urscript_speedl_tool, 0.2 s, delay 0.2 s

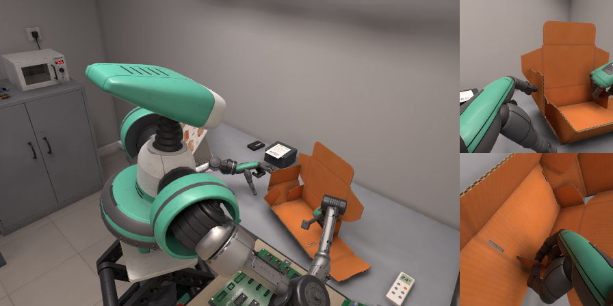R 400 806 768, 48 88 -6, -28 22 93, 0, tips 19 37 106, 19 51 107, 6 45 62, -10 43 56, -22 42 51. L 187 755 968, 68 60 -42, -73 55 -41, 96, tips 15 12 123, 24 -103 125, 6 -106 126, -10 -40 66, -21 -39 59. Base. Camera 843, 3 54 84, 100 -5 0

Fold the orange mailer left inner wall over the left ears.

speedl(in_tool([0.000, 0.000, 0.000, 0.00, 0.00, 0.00]), a=5) # right
rq_move(255) # right
set_thumb([0.000, 0.000, 0.000]) # right
set_index([0.000, 0.000, 0.000]) # right
set_middle([0.000, 0.000, 0.000]) # right
set_ring([0.000, 0.000, 0.000]) # right
set_little([0.000, 0.000, 0.000]) # right
speedl(in_tool([0.059, -0.008, 0.072, -0.02, 0.16, 0.29]), a=5) # left
rq_move(0) # left
set_thumb([0.000, -0.017, 0.004]) # left
set_index([0.000, 0.012, 0.006]) # left
set_middle([0.000, 0.016, 0.000]) # left
set_ring([0.000, 0.000, 0.000]) # left
set_little([0.000, 0.000, 0.000]) # left
set_base([0.000, 0.000, 0.00])
